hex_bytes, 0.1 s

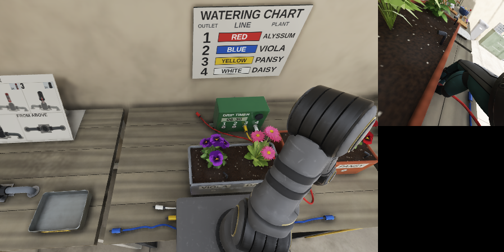R 456 669 253, -9 97 23, 99 11 -7, 9, tips 12 28 105, 19 49 106, 5 50 105. Base. Head -3 53. Camera 1559, 0 80 60, 100 0 0

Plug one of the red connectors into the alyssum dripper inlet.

80D7FE807800800800FFF80180E7F97FD7F27F9800800800800800800800800
